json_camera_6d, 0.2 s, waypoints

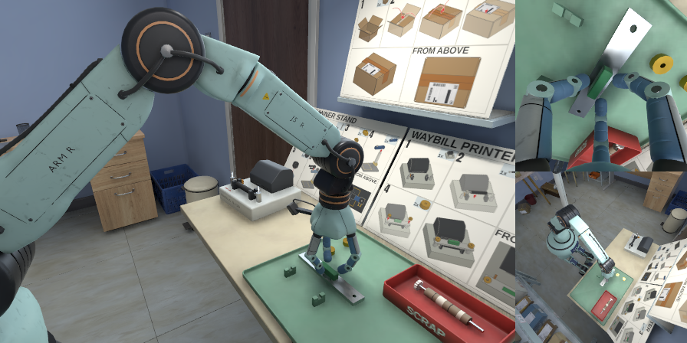R 158 202 675, 4 93 37, 87 -21 44, 34, tips 0 -25 146, 21 13 147, -22 12 146. Base. Camera 488, -5 -93 -37
{"arm": {"position": [0.158, 0.202, 0.675], "rotation": [-0.486, -0.308, 0.818, 0.873, -0.209, 0.440], "gripper": 0.034, "thumb": [0.000, -0.025, 0.146], "index": [0.021, 0.013, 0.147], "middle": [-0.022, 0.012, 0.146]}, "base": [0.000, 0.000, 0.000]}

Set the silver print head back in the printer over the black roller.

{"arm": {"position": [0.158, 0.207, 0.677], "rotation": [-0.493, -0.306, 0.814, 0.869, -0.221, 0.444], "gripper": 0.032, "thumb": [0.000, -0.023, 0.147], "index": [0.019, 0.011, 0.147], "middle": [-0.020, 0.011, 0.147]}, "base": [0.000, 0.000, 0.000]}
